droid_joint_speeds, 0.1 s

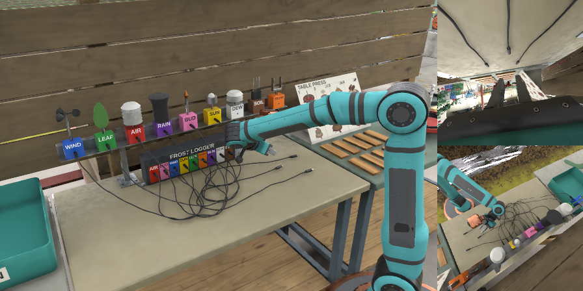R joints -26 4 111 -50 91 121, 622 81 111, 8 -81 -57, 99 10 0, 24. Camera -346 925 768, 76 -47 -44, -54 -84 -4

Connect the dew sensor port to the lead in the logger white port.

[0.13, 0.08, 0.05, -0.02, -0.10, 0.07, 0.79]
